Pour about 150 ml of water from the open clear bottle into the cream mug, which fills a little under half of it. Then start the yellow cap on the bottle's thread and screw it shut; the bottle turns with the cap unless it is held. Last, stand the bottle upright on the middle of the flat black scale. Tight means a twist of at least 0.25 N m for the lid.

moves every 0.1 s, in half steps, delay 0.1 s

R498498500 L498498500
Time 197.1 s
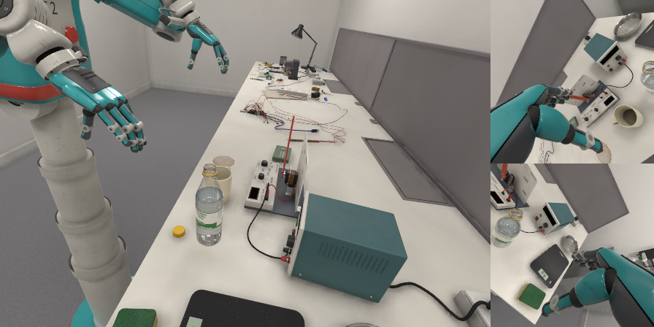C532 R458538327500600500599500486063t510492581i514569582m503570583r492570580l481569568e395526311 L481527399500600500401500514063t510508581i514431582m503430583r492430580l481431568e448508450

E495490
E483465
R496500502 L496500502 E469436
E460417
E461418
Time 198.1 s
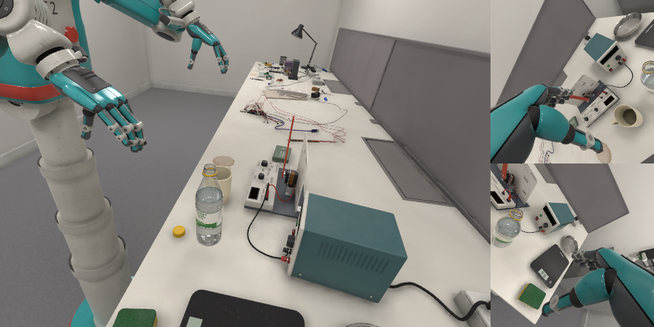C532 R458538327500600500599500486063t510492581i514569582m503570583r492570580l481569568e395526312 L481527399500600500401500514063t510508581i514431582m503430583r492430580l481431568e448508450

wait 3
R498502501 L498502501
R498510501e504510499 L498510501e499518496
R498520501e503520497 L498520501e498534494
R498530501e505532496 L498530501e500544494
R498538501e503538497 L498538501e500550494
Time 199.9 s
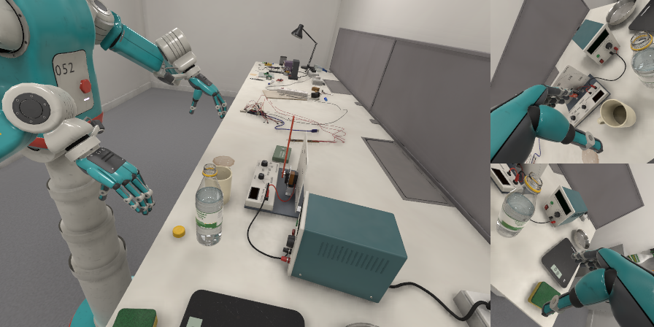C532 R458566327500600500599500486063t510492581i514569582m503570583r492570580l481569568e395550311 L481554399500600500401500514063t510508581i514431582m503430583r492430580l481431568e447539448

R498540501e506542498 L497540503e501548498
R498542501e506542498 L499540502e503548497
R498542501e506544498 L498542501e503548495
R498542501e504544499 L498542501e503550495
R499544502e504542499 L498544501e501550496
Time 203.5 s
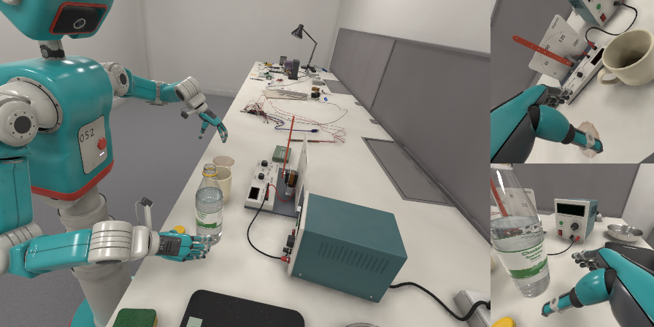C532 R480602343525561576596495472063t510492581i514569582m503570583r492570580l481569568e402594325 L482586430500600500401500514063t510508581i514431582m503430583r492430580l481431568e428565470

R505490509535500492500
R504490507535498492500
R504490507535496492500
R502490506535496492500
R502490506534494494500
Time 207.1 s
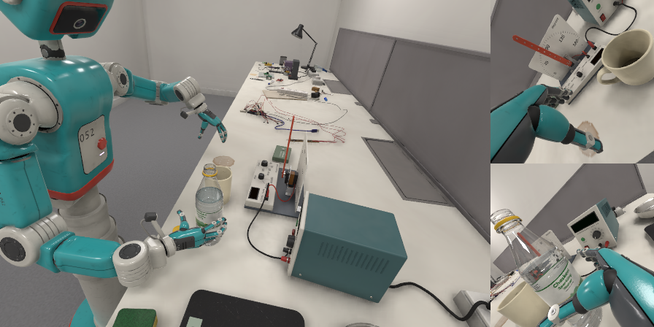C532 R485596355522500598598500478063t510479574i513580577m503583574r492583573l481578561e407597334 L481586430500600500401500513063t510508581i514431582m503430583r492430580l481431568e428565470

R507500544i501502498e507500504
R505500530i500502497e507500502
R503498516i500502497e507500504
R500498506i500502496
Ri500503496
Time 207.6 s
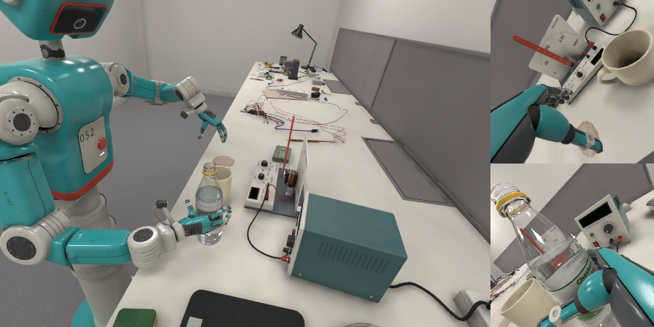C532 R487597364522500598598500478063t510480574i514580577m503582575r492583573l481578560e408597335 L481585430500600500401500513063t510508581i514431582m503430583r492430580l481431568e428565470

Ri500502495
Ri500501498
Ri500500501
Rt500504503i500498503m500495504r500494504l501495504
Ri500497503
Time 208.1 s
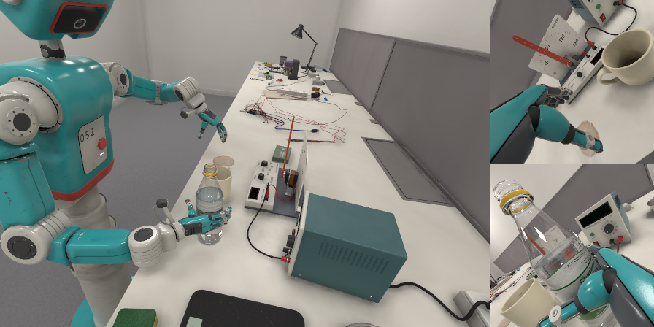C532 R487597364522500598598500478063t510480574i514583573m503582575r492582573l481578560e408597335 L481585430500600500401500513063t510508581i514431582m503430583r492430580l481431568e428565470

Ri500495503m500494503r500494504l500498502
Rt500502501i500495503m500494503r500494503l499503498
Rt500502501i500496503m500494503r500494503l499504497
Rt500502501i500497503r500494503l500502498
Rt500503502i500496503m500495502r500495502
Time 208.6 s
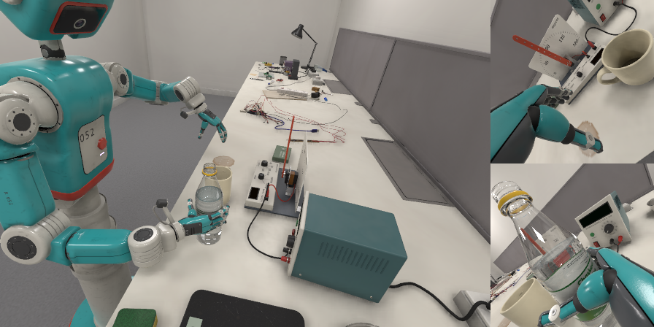C532 R487597364522500598598499478063t510485577i514577578m503573581r492572579l481576562e408597335 L481585430500600500401500513063t510508581i514431582m503430583r492430580l481431568e428565470

Rt500504502i500493504m500495501r500495501
Ri500496502m500495501r500495500
Rt500504502m500495501r500496500
Rt500504502m500495500r500496500
Rt500504502m500495500r500495500
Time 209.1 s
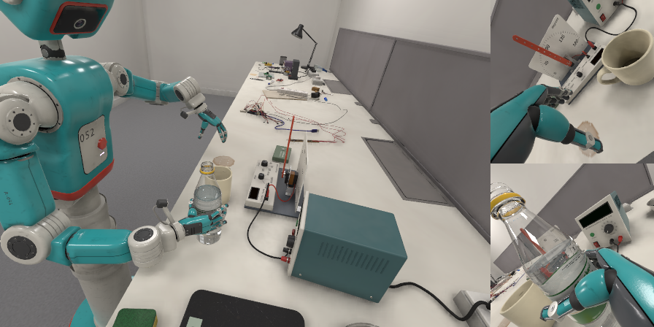C532 R487597364522500598598499478063t510490580i514573581m503566583r492566580l481577561e408597335 L481585430500600500401500513063t510508581i514431582m503430583r492430580l481431568e428565470

Rt500501500m500496500r500501500
Rt500517503i500489503r500498500l500499501
Rt501535501i499479504m500492500r500495501
Rt502548494i499472503m500487499r500493501l500498502
Rt502543493i499476502m500484498r500491501
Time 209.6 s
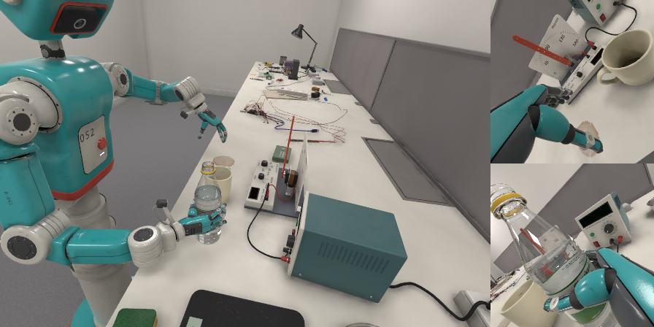C532 R487597364522500598598500478058t510497582i514567582m502564583r492565580l481576562e408597335 L481585430500600500401500513063t510508581i514431582m503430583r492430580l481431568e428565470

Rt503545490i500472499m501480496
Ri500473499m501480496l500499501
Rt502543490r501491500l500494504
hold
R498496499
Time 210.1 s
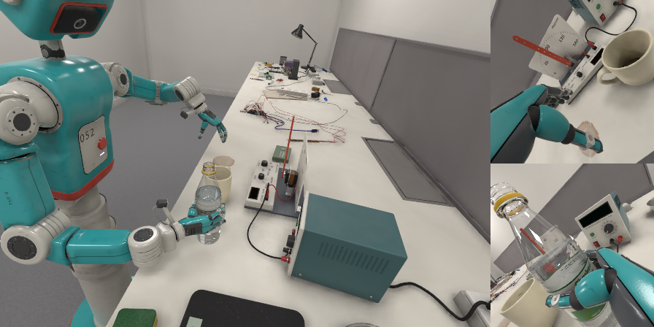C532 R487597364522500598598500478053t510500582i514564583m503563583r492564580l481572566e408597335 L481585430500600500401500513063t510508581i514431582m503430583r492430580l481431568e428565470

R498482501i500477500r501491500
R498466501498502499500
R506454505490502495500
R513446509481504487500r500490501
R519458513476506482500
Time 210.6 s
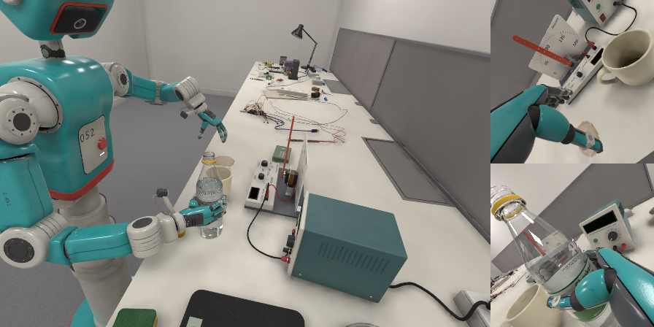C532 R488590365523504597597496477053t509500582i514564583m502563583r492564580l481569567e409596333 L481585430500600500401500513063t510508581i514431582m503430583r492430580l481431568e428565470

R522474517471506479500
R524486518468506478500
R523492516468506478500
R522496517468506478500
R520496517468506478500
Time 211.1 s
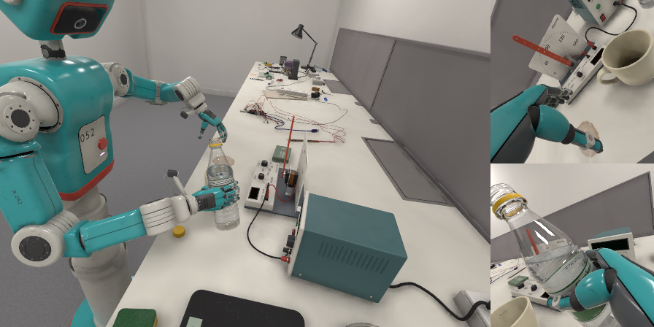C532 R495586369531524592593471477053t509500582i514564583m502563583r491564581l481569567e415595333 L481586430500600500401500513063t510508581i514431582m503430583r492430580l481431568e428565470

R517500516469506480500
R514504513469506480500
R514510511467506479500
R511512509467506479500
R509516508468506478500
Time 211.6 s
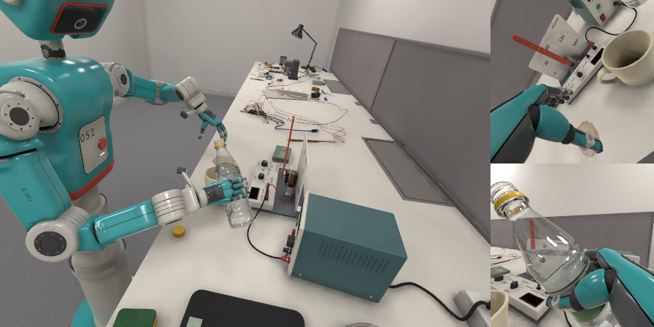C532 R500588373542543580584448484053t510500582i514564583m502563583r491564581l481569567e419594335 L481586430500600500401500513063t510508581i514431582m503430583r492430580l481431568e427565470

R506522507468506478500
R504524507468506478500
R502522506471506479500
R501520504474506483500
R501516502480504487500
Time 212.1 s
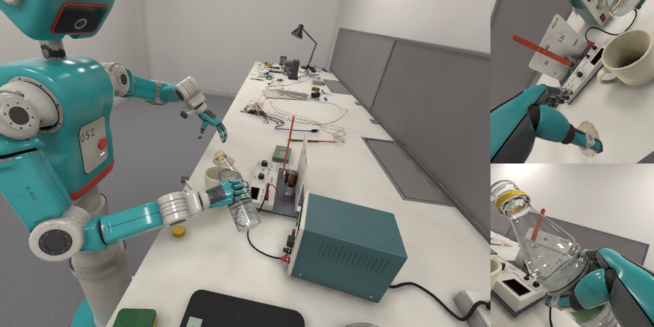C532 R502595375555553564572430496053t511500582i513564583m503562583r491563581l481569567e421594335 L481585430500600500401500513063t510508581i514431582m503430583r492430580l481431568e427565470

R501510502486502489500t500543491i500478500m500481498
R500506500492502494500
R498500499495502497500t503546487i500473498m500483497r501495500
hold
hold
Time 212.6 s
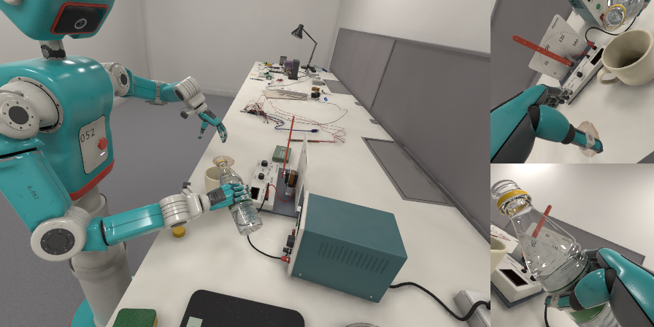C532 R503597375560556557567426502053t512500582i513563583m502562583r491563581l481569567e421594334 L481586430500600500401500513063t510508581i514431582m503430583r492430580l481431568e427565470

hold
hold
hold
hold
hold
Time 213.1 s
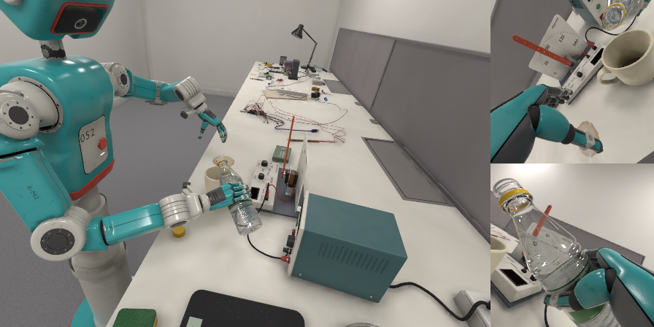C532 R503597375560556557567426502053t513500582i513563583m502562583r492563581l481569567e421594335 L481586430500600500401500513063t510508581i514431582m503430583r492430580l481431568e427565470

hold
hold
hold
hold
R499496498490500495500
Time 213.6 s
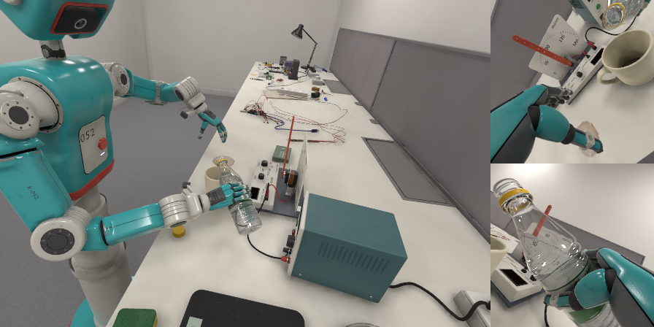C532 R503597375560556557567426502053t513500582i513563583m502562583r492563581l481569567e421594335 L481586430500600500401500513063t510508581i514431582m503430583r492430580l481431568e427565470

R501494498481500491500
R501490496478500488500
R500486494478500488500
R498484492478500488500
R498482494478500490500
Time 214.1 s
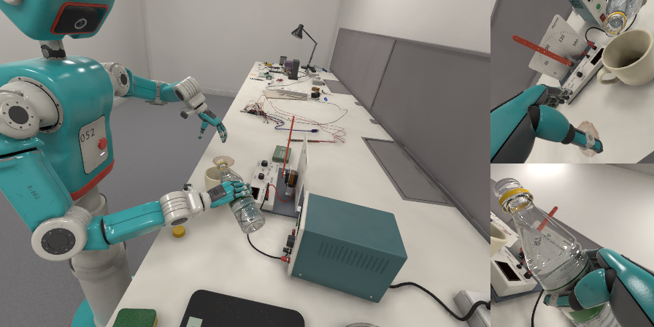C532 R504596374565559548560422514053t513500582i513563583m502562583r492563581l481569567e422593334 L481586430500600500401500513063t510508581i514431582m503430583r492430580l481431568e427565470

R499484496483500491500
R499486496485500492500
R497488497488500493500
R498488499493500496500
hold
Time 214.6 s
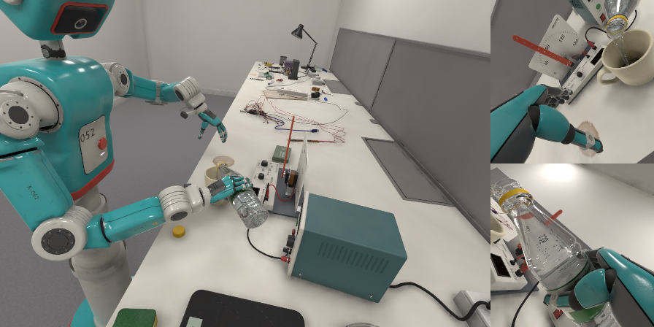C532 R504593373569560539555420526053t513500582i513563583m502562583r492563581l481569567e422593335 L481586430500600500401500513063t510508581i514431582m503430583r492430580l481431568e427565470

hold
hold
hold
hold
R497494497493502496500
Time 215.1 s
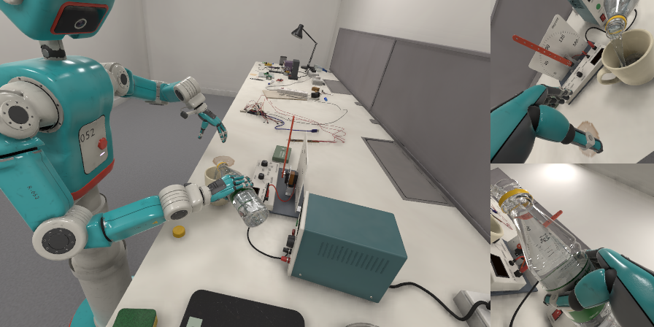C532 R505593373570560539555420526053t513500582i513563583m502562583r492563581l481569567e422593335 L481586430500600500401500513063t510508581i514431582m503430583r492430580l481431568e427565470

R496490495485502492500
R497492497489502493500
hold
hold
hold
